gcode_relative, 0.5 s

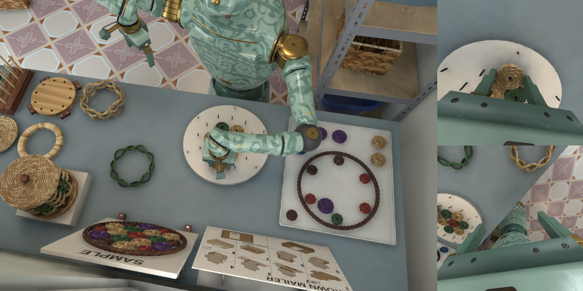R 397 -210 281, 1 0 -100, -33 -94 0, 110. L 554 179 44, 0 0 -100, 31 -95 0, 57. Base. Camera 903 377 1140, -35 -20 -92, -47 88 -1

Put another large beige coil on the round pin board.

T2 G91 G1 X0.2 Y-0.1 Z-8.7 A0.0 B0.0 C0.0 S48.5
